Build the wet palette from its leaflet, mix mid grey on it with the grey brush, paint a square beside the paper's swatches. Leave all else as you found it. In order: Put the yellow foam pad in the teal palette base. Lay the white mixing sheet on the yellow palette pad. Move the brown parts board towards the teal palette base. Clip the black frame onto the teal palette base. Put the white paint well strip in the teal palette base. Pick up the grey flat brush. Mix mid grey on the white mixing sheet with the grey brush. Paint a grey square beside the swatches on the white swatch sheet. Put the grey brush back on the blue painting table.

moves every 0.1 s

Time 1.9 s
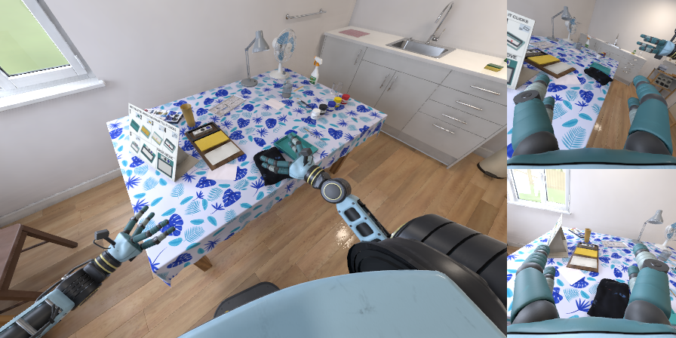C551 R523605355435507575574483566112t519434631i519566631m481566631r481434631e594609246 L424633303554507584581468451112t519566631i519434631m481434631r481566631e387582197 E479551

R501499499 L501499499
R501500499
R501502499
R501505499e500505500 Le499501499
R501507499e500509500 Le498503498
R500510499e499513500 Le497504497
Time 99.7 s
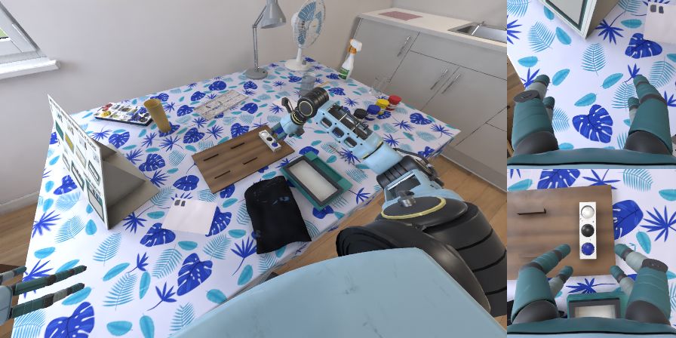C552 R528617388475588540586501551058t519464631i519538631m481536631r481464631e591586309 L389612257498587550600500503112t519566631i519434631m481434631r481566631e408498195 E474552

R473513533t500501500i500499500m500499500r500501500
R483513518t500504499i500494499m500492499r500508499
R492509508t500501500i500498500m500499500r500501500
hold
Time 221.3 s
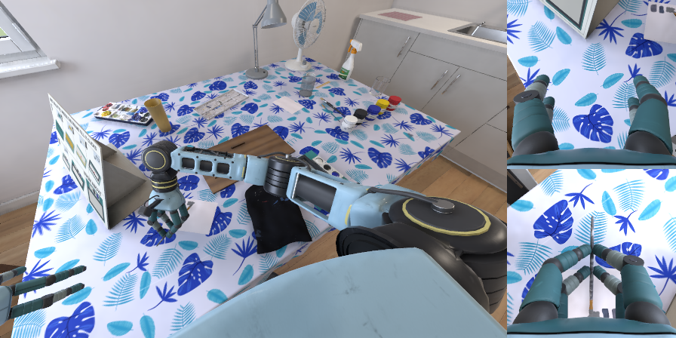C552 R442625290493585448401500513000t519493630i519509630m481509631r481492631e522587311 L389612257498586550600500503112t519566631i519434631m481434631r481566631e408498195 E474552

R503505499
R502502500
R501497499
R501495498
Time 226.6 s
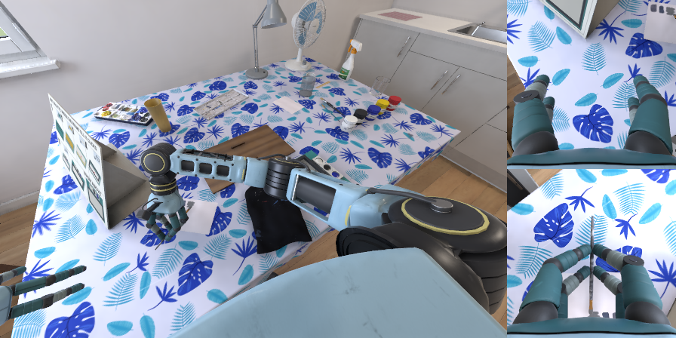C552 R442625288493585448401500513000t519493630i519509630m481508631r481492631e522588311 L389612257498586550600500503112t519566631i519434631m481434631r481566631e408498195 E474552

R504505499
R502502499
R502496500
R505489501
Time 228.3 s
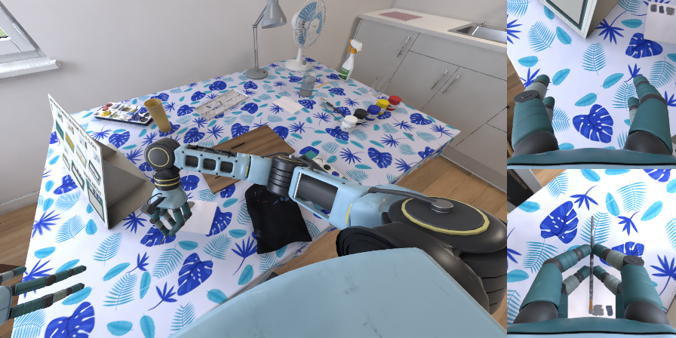C552 R444623290494585447401500512000t519493630i519509630m481508631r481492631e523588312 L389612257498587550600500503112t519566631i519434631m481434631r481566631e408498195 E474552

R497510501
R500504500
R501497499
R500495496
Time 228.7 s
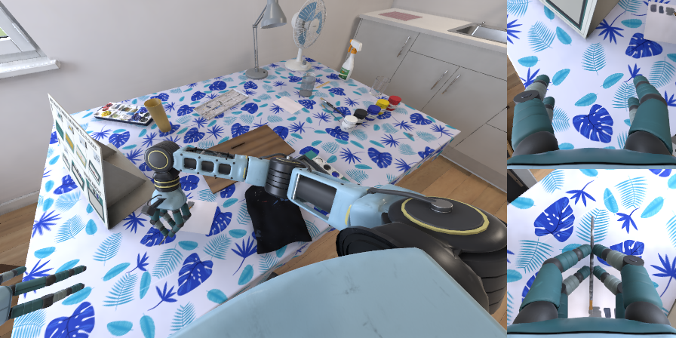C552 R443626291493585447401500513000t519493630i519509630m481508631r481492631e522588311 L389612257498586550600500503112t519566631i519434631m481434631r481566631e408498195 E474552

R500497492
R500502492
R501505495
R501502498
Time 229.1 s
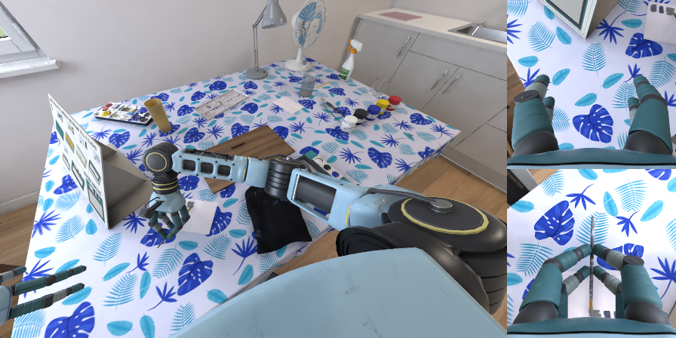C552 R443626289493585447401500513000t519493630i519509630m481508631r481492631e522589311 L389612257498586550600500503112t519566631i519434631m481434631r481566631e408498195 E474552

R501496499
R501494498
R500496496
R501502496
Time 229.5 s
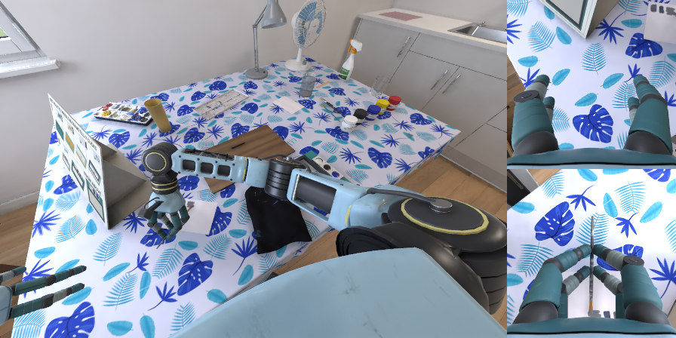C552 R443625288493585447401500513000t519493630i519509630m481508631r481492631e522589311 L389612257498587550600500503112t519566631i519434631m481434631r481566631e408498195 E474552

R501505497
R501502498
R500497500
R494495501
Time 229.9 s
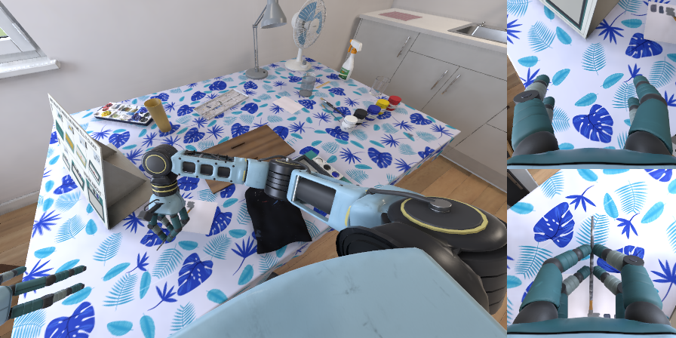C552 R442626288493585447401500513000t519493630i519509630m481508631r481492631e522589310 L389612257498587550600500503112t519566631i519434631m481434631r481566631e408498195 E474552

R488496502
R488501501
R493505500
R498502500
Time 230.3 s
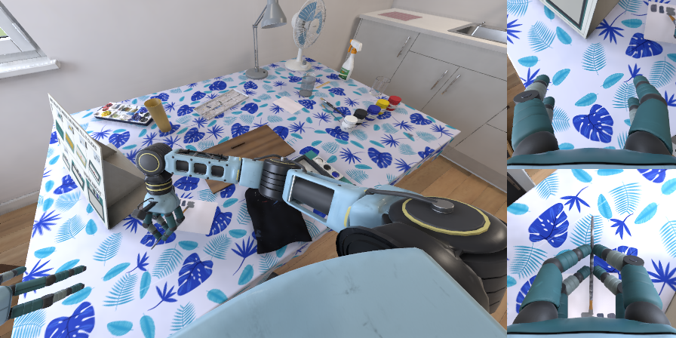C552 R439625288494585447401500512000t519493630i519509630m481508631r481492631e518587309 L389612257498587550600500503112t519566631i519434631m481434631r481566631e408498195 E474552

R501497500e499495503
R501495502e499495503
R501497503
R502502503
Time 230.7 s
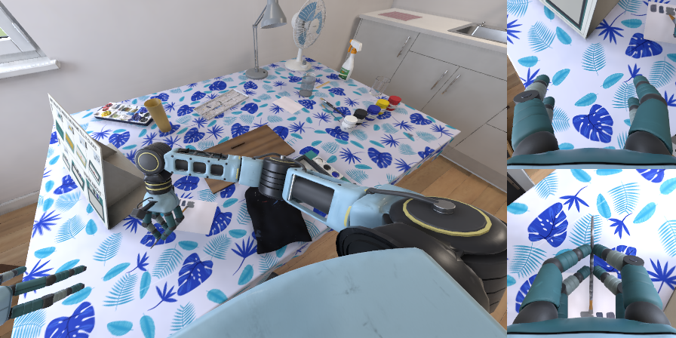C552 R439625289493585447401500513000t519493630i519509630m481508631r481492631e518586310 L389612257498586550600500503112t519566631i519434631m481434631r481566631e408498195 E474552

R502505501
R502502500
R503496500
R509488500t499511495i501483492m501481490r501517492
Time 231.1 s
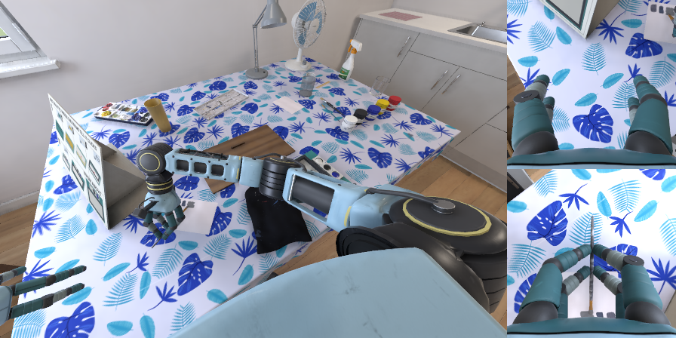C552 R439626289493585447401500513000t519493630i519509630m481508631r481492631e519587310 L389612257498587550600500503112t519566631i519434631m481434631r481566631e408498195 E474552

R516484499
R522485499
R524488499
R519493499
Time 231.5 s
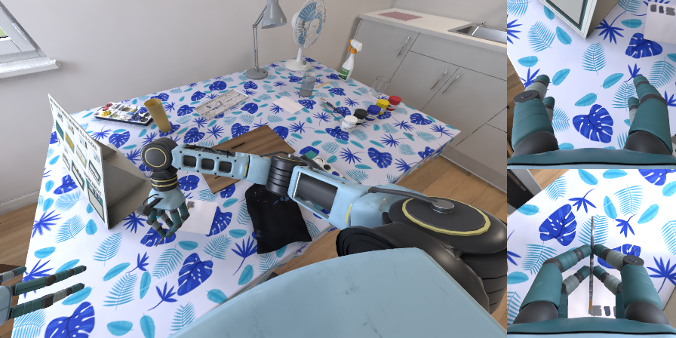C552 R443622289493585448401500513000t518493630i519509630m481508630r481491631e524588312 L389612257498586550600500503112t519566631i519434631m481434631r481566631e408498195 E474552

hold
hold
hold
hold
hold
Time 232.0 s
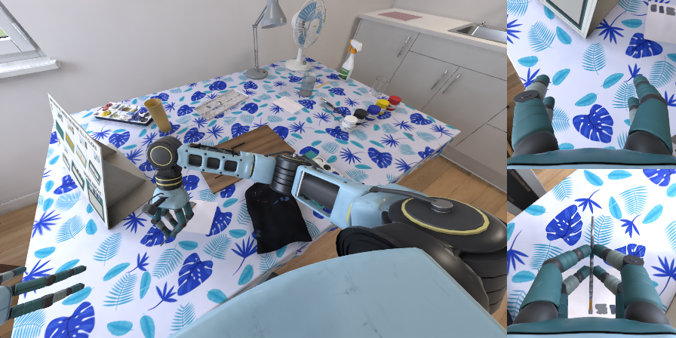C552 R447620289493585448401500513000t518493630i519509630m481508630r481491631e526588313 L389612257498586550600500503112t519566631i519434631m481434631r481566631e408498195 E474552

R494504504
R486508508
R480512510
R480513510
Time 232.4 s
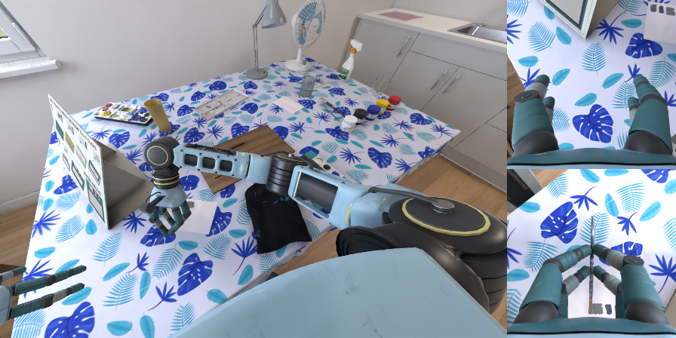C552 R443623291494585447401500512000t518493630i519509630m481508630r481491631e522587312 L389612257498587550600500503112t519566631i519434631m481434631r481566631e408498195 E474552

R487512507
R494510504
R499504501
R501497500
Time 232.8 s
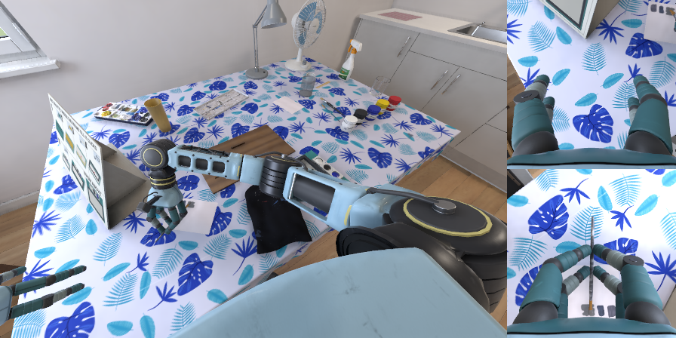C552 R440626293494585447401500512000t518493630i519509630m481508630r481491631e519586310 L389612257498587550600500503112t519566631i519434631m481434631r481566631e408498195 E474552

R504494499
R507496499
R507501499
R505505499
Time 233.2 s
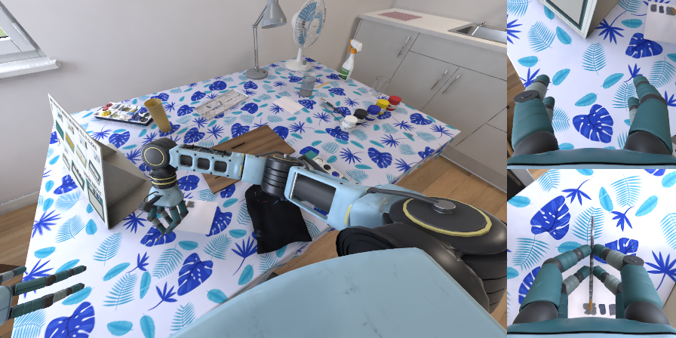C552 R441625292493585448401500513000t518493630i519509630m481508630r481491631e520587311 L389612257498586550600500503112t519566631i519434631m481434631r481566631e408498195 E474552

R503502500
R502497500
R505495499
R508496498
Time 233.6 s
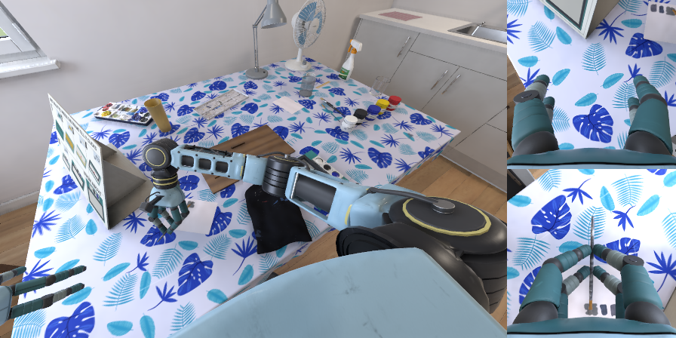C552 R441625292493585447401500513000t518493630i519509630m481508630r481491631e521587311 L389612257498586550600500503112t519566631i519434631m481434631r481566631e408498195 E474552

R508501498
R506505499
R503502499
R502497499
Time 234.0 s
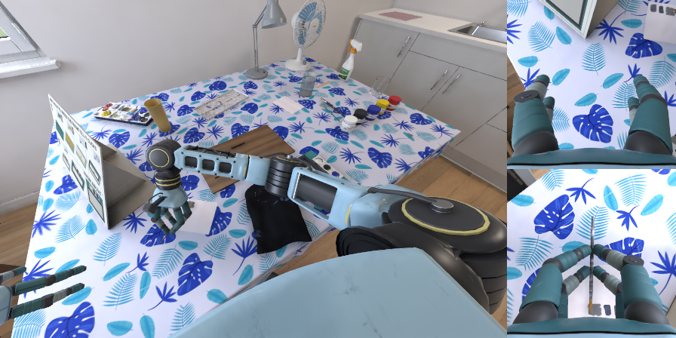C552 R443626292493585448401500513000t518493630i519509630m481508630r481491631e523588311 L389612257498586550600500503112t519566631i519434631m481434631r481566631e408498195 E474552

R501495497
R500496495
R500502495
R501505496
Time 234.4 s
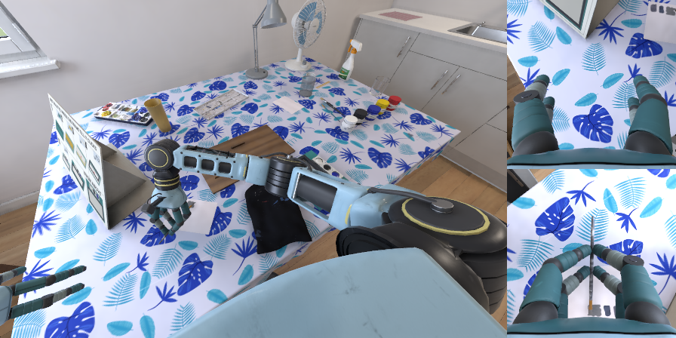C552 R443625291493585448401500513000t518493630i519509630m481508630r481491631e522588311 L389612257498586550600500503112t519566631i519434631m481434631r481566631e408498195 E474552

R501502498
R502496499
R504489498
R508485497
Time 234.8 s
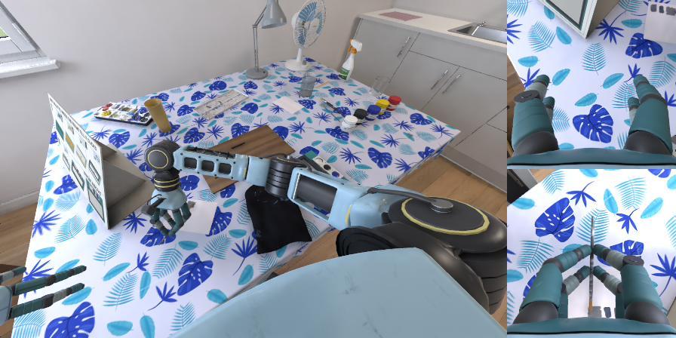C552 R443625291493585447401500513000t518493630i519509630m481508630r481491631e523588311 L389612257498587550600500503112t519566631i519434631m481434631r481566631e408498195 E474552

R511485495
R513488494
R511493495
hold
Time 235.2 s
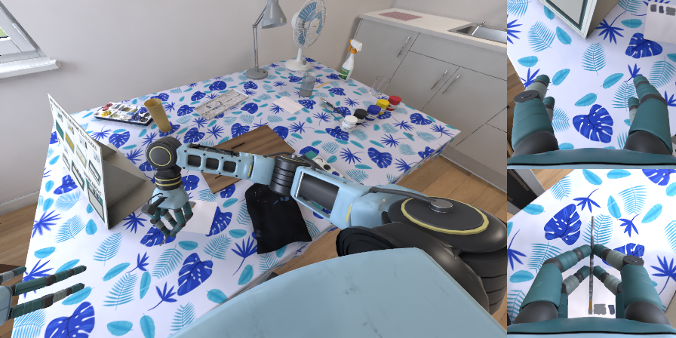C552 R446621289493585448401500513000t518493630i519509630m481508630r481491631e525589313 L389612257498586550600500503112t519566631i519434631m481434631r481566631e408498195 E474552

hold
hold
R501499499
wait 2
R496504497
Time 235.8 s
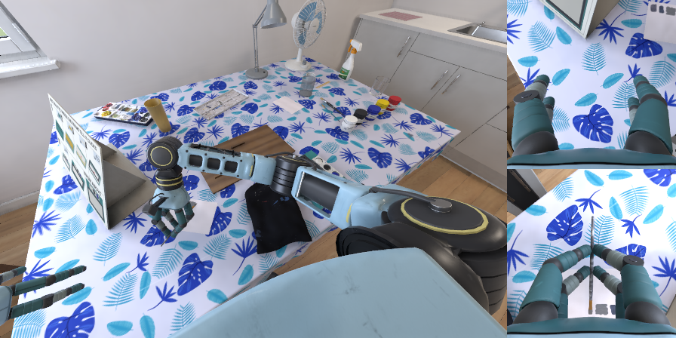C552 R447620289493585447401500513000t518493630i519509630m481508630r481491631e526589313 L389612257498586550600500503112t519566631i519434631m481434631r481566631e408498195 E474552

R491508495
R487511493t501511495i500483491r500518491
R488512494
R492512495
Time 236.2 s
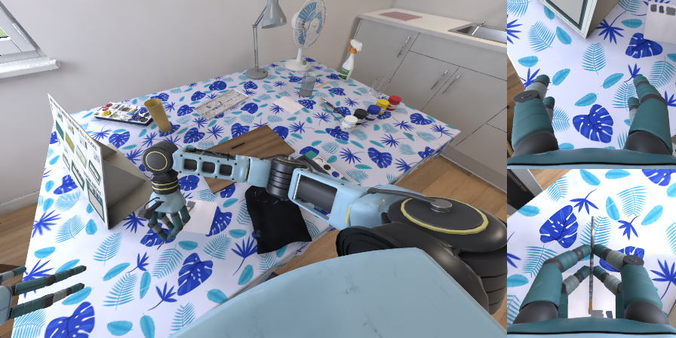C552 R444624287494585447401500512000t519493630i519509630m481508630r481491631e523589311 L389612257498587550600500503112t519566631i519434631m481434631r481566631e408498195 E474552

R496510497
R499504499
R500497500
R498495501
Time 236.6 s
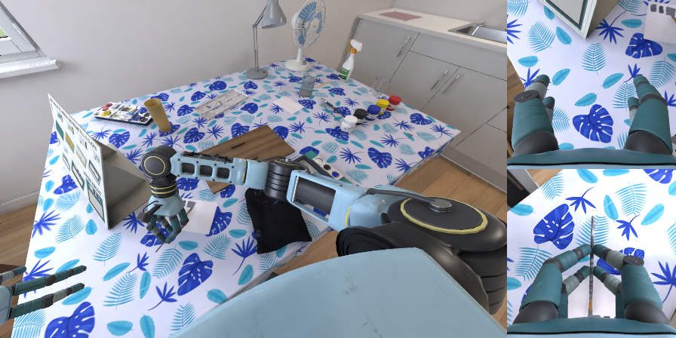C552 R442626287493585447401500513000t519493630i519509630m481508630r481491631e522589310 L389612257498587550600500503112t519566631i519434631m481434631r481566631e408498195 E474552

R495496501
R495501500
R497504500
R499501499e498496501
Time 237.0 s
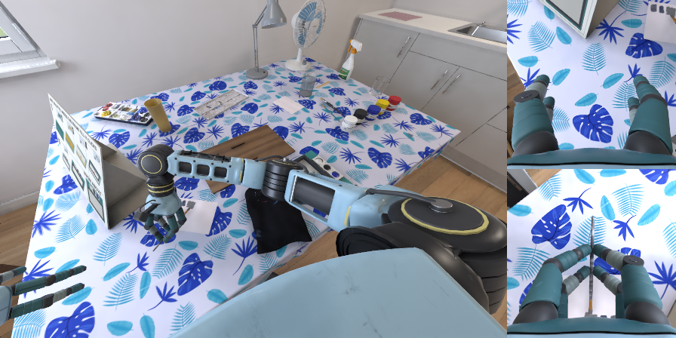C552 R441626287493585447401500513000t519493630i519509630m481508630r481491631e520588309 L389612257498586550600500503112t519566631i519434631m481434631r481566631e408498195 E474552

R500497500
R497495500
R495497500
R495501500
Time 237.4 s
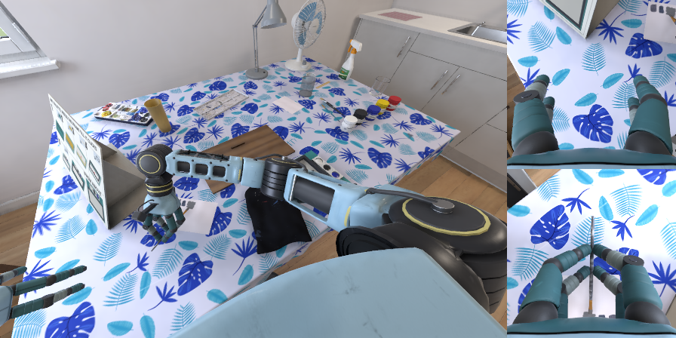C552 R439625287493585447401500513000t519493630i519509630m481508630r481491631e519587310 L389613257498586550600500503112t519566631i519434631m481434631r481566631e408499195 E474552

R497505500
R500502500
R502496500
R509488501
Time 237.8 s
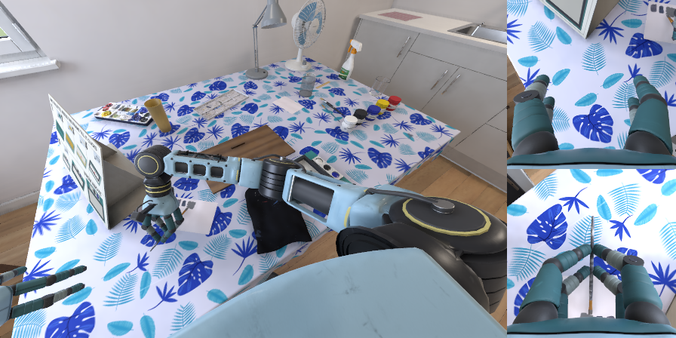C552 R439626287493585447401500513000t519493630i519509630m481508630r481491631e518587309 L389613257498587550600500503112t519566631i519434631m481434631r481566631e408499195 E474552

R517484503
R523485504
R526488504
R520493503
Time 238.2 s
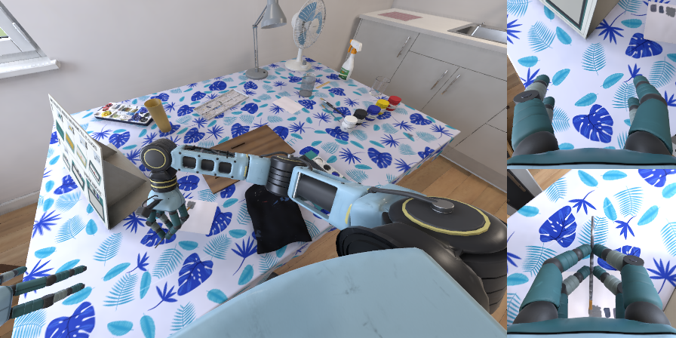C552 R443622288493585448401500513000t519493630i519509630m481508630r481491631e524588312 L389613257498586550600500503112t519566631i519434631m481434631r481566631e408499195 E474552

hold
hold
hold
hold
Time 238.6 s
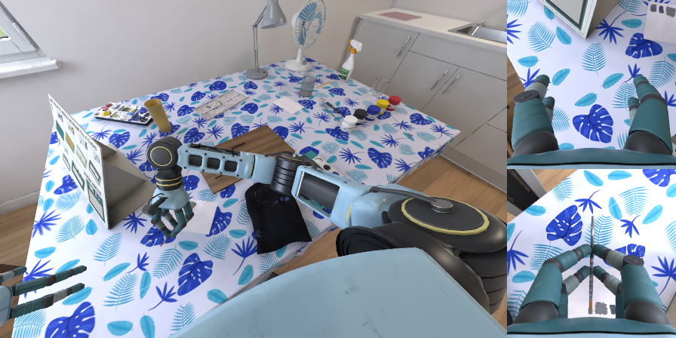C552 R447621289493585448401500513000t519493630i519509630m481508630r481491631e526588313 L389613257498586550600500503112t519566631i519434631m481434631r481566631e408499195 E474552

hold
R505487502
R512476505501499500500
R528472513503497500500e519487517
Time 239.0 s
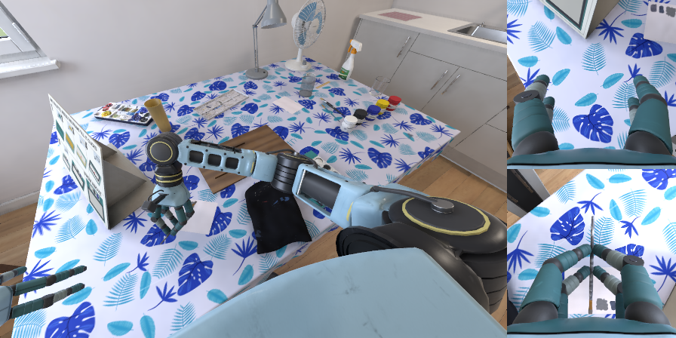C552 R449616290493585448401500512000t519493630i519509630m481508630r481491631e527588314 L389613257498586550600500503112t519566631i519434631m481434631r481566631e408499195 E474552

R545476521504495499500e534482525
R558484526505493499500e547479528
R564491529505492499500e554481524
R566496530506491499500e557479520
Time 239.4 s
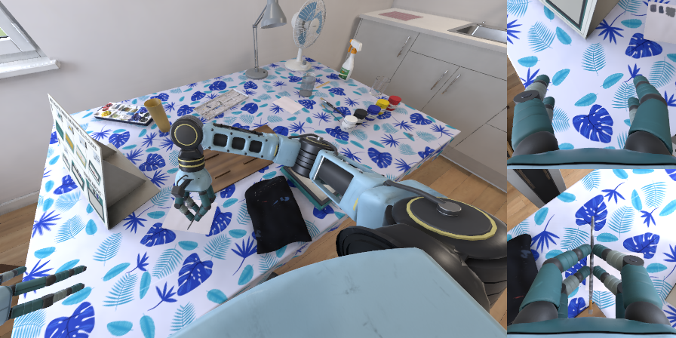C552 R466611298497588453400499505000t519493630i519509630m481508630r481491631e540582322 L389612257498586550600500503112t519566631i519434631m481434631r481566631e408498195 E474552

R567499531506491499500e559479515
R567500531506491499500e559481509
R568500531506491499500
R568500531506491499500
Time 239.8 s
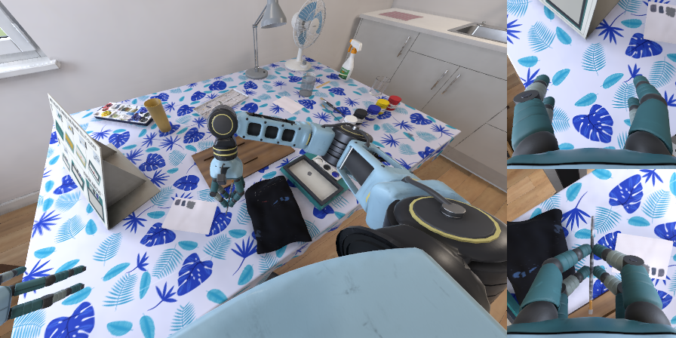C552 R487611309501591459400499496000t519493630i519509630m481508630r481491631e559576326 L389612257499586550600500503112t519566631i519434631m481434631r481566631e408498195 E474552

R567500531506492499500
R567501531506492499500
R567501531506492499500
R568502531507491499500
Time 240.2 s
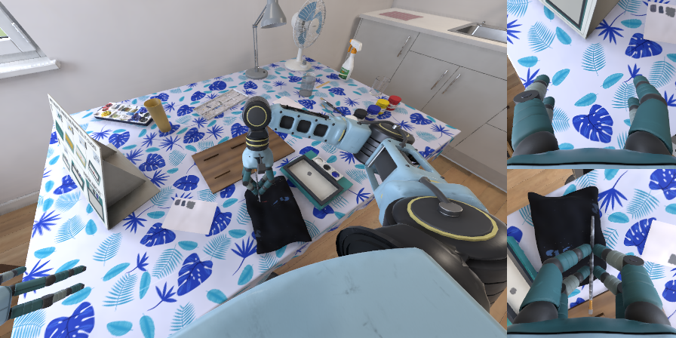C552 R508611320503594466401499487000t519493630i519509630m481508630r481491631e578572323 L389612257498586550600500503112t519566631i519434631m481434631r481566631e408498195 E474552

R568503531507491500500
R567505530507491500500
R567506530506492500500
R567508530506492500500
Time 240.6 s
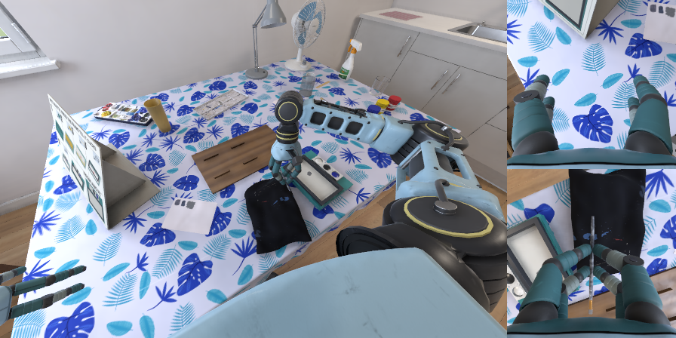C552 R529613330505596473402499478000t519493630i519509630m481508630r481491631e594566315 L389612257498586550600500503112t519566631i519434631m481434631r481566631e408498195 E474552

R567510531507492500500
R567512530507491501500
R566513530507491501500
R566513530507492501500
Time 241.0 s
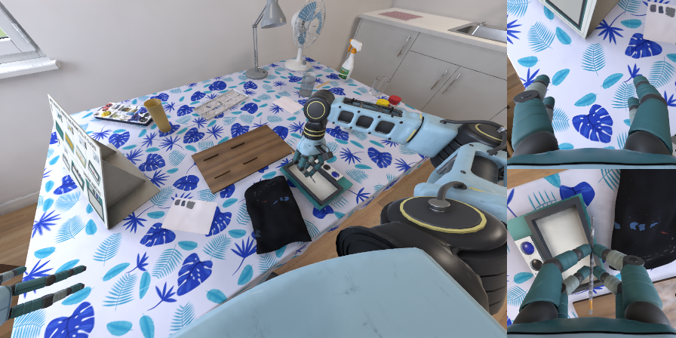C552 R547617339505598480405499470000t519493630i519509630m481508630r481491631e606559306 L389612257498586550600500503112t519566631i519434631m481434631r481566631e408498195 E474552

R566514530507492501500
R566514530507492501500
R565514530507492501500
R565514529507492502500
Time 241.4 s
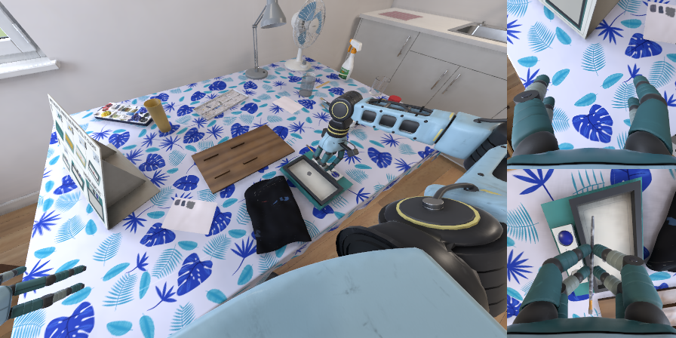C552 R568622350505599487408499461000t519493630i519509630m481508630r481491631e612553298 L389612257498586550600500503112t519566631i519434631m481434631r481566631e408498195 E474552

R566514529507492502500
R566515530507492502500
R565516529507492502500
R564518529507492502500
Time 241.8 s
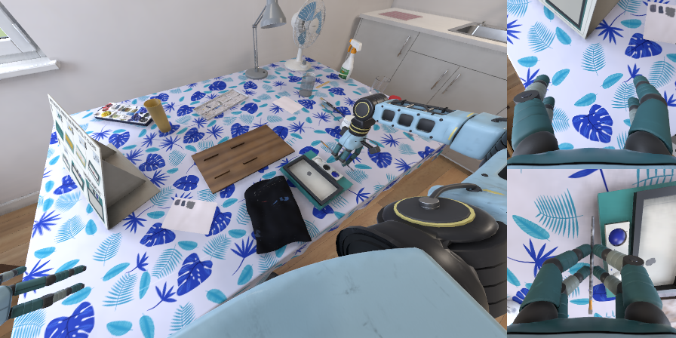C552 R591627361502600494412499452000t519493630i519509630m481508630r481491631e613550295 L389612257498586550600500503112t519566631i519434631m481434631r481566631e407498195 E474552

R560520527507492502500
R549523522
R536523515504496500500
R520521509
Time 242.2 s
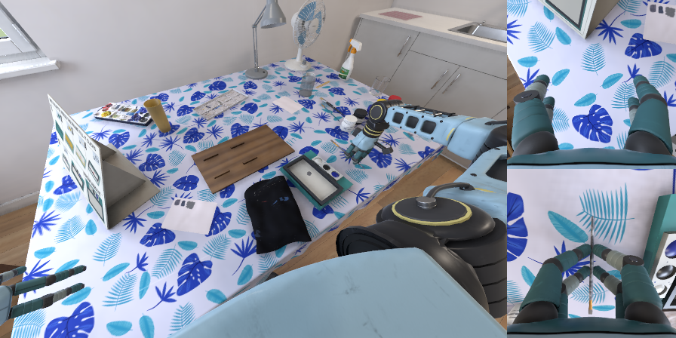C552 R606635369500600499415499447000t519493630i519509630m481508630r481491631e612553297 L389612257498587550600500503112t519566631i519434631m481434631r481566631e407498195 E474552

R509517504
R502511500
R500505499
hold
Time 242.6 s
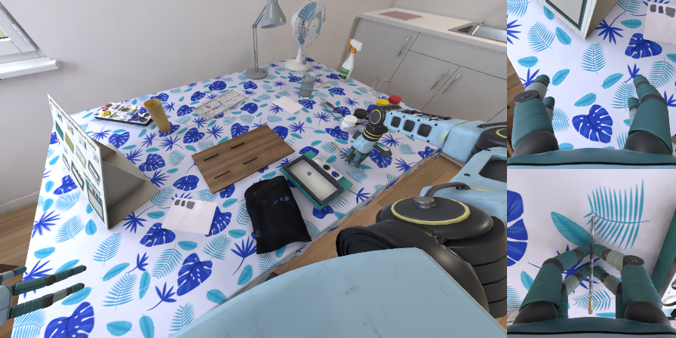C552 R607638369500600500416500446000t519493630i519509630m481508630r481491631e611555298 L389612257498587550600500503112t519566631i519434631m481434631r481566631e407498195 E474552

hold
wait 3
R498499499
hold
hold
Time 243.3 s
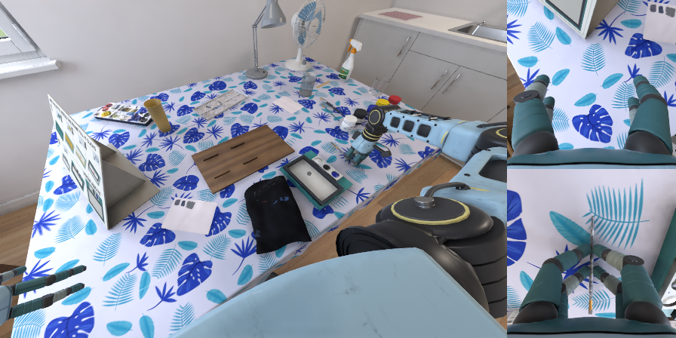C552 R607638369501600500416500446000t519493630i519509630m481508630r481491631e611555298 L389612257498587550600500503112t519566631i519434631m481434631r481566631e407498195 E474552

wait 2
Rt500505498i500491496m500491496r500509496
Rt500499500i500499500m500499500r500499500
Rt500498500i500502500m500502500r500498500
Rt500496500i500504500m500504500r500496500
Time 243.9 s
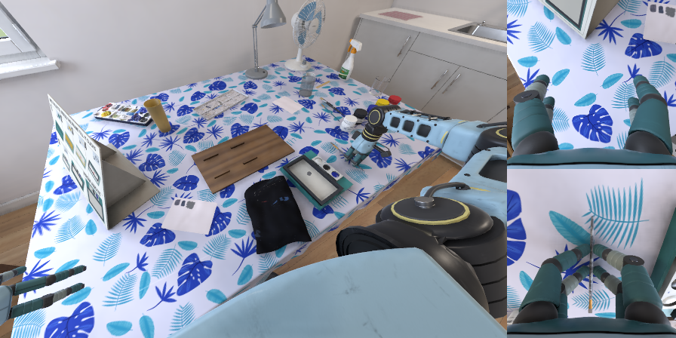C552 R607638369500600500416500446003t519491631i519510631m481510631r481489631e611555298 L389612257498587550600500503112t519566631i519434631m481434631r481566631e407498195 E474552

Rt500489500i500511500m500511500r500490500
Rt500476500i500523500m500523500r500478500
Rt500474500i500525500m500525500r500475500
Ri500519500
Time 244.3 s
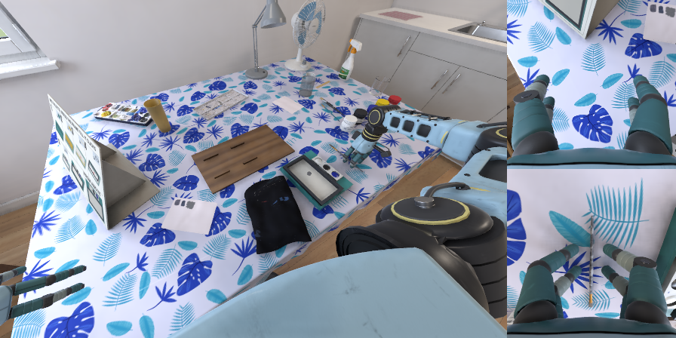C552 R607638369500600500416500446041t519471631i519528631m481528631r481472632e611555298 L389612257498587550600500503112t519566631i519434631m481434631r481566631e407498195 E474552

hold
hold
hold
hold
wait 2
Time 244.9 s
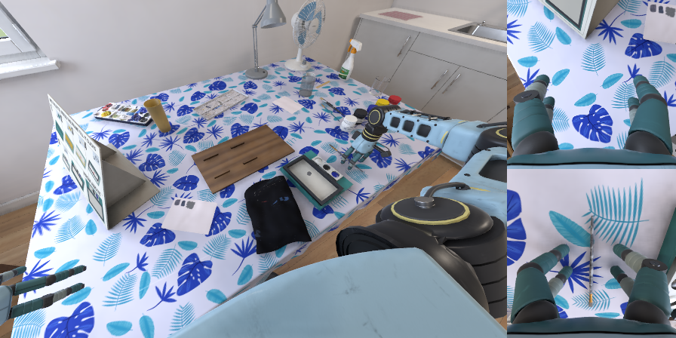C552 R607638369500600500416500446060t519462631i519538631m481537631r481462631e611555298 L389612257498587550600500503112t519566631i519434631m481434631r481566631e407498195 E474552

R499491499
R498477499
R493466497499504500500
R485462495498511499500
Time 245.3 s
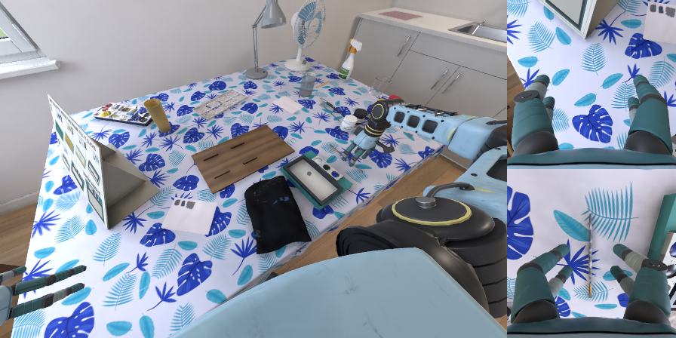C552 R606632369501600500415500448060t519462631i519538631m481537631r481462631e612553297 L389612257498587550600500503112t519566631i519434631m481434631r481566631e407498195 E474552

R475465492496518499500
R468471491495522498500
R464477489494524498500
R462481489494525498500
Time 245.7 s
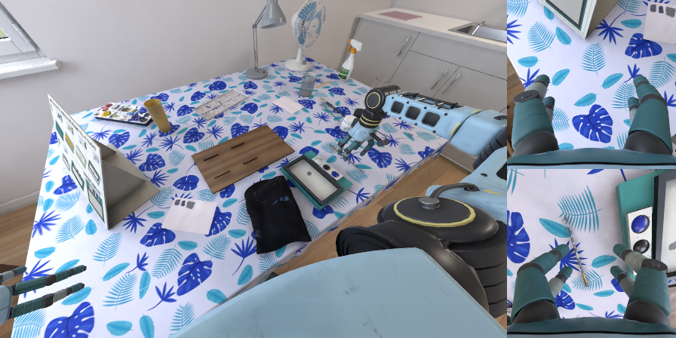C552 R596622366502600495405501470060t519462631i519538631m481537631r481462631e613551296 L389612257498587550600500503112t519566631i519434631m481434631r481566631e407498195 E474552

R460484488494526499500
R459487488493526500500
R459489487493526500500
R458490488493525501500
